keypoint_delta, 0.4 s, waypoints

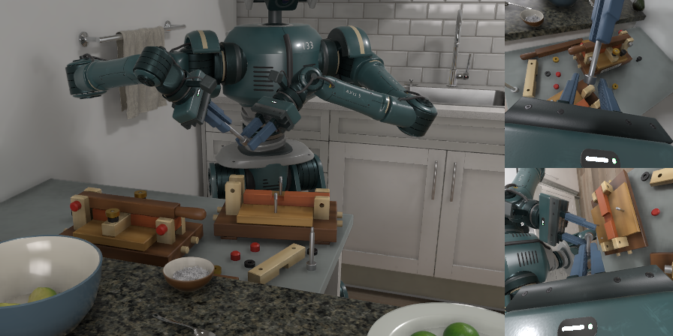R -63 283 1166, 61 65 44, -16 66 -74, 8. L -13 332 1202, -67 56 -49, -59 0 81, 36. Base. Camera 543, 0 31 95, 100 1 0

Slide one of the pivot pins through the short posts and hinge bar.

R500500500499505494501495506 L500500500521500471479500529 B500500500
